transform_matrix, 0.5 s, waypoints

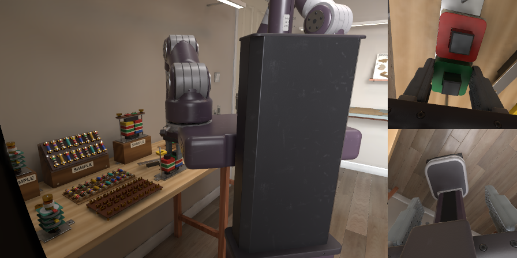R 335 -102 303, 0 0 -100, 0 -100 0, 94. L 481 208 83, 0 0 -100, 71 70 0, 51. Base. Camera -599 272 498, 96 -14 -26, -15 -99 0
right matrix: 1.000 0.000 -0.002 0.335 0.000 -1.000 -0.001 -0.102 -0.002 0.001 -1.000 0.303; gripper: 0.094
left matrix: -0.703 0.712 -0.001 0.481 0.712 0.703 0.003 0.208 0.003 0.002 -1.000 0.083; gripper: 0.051
base: 0.000 0.000 0.000

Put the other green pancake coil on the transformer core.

right matrix: 1.000 0.000 -0.001 0.335 0.000 -1.000 -0.001 -0.102 -0.001 0.001 -1.000 0.303
left matrix: -0.703 0.712 -0.002 0.481 0.711 0.703 0.004 0.208 0.004 0.002 -1.000 0.083; gripper: 0.064
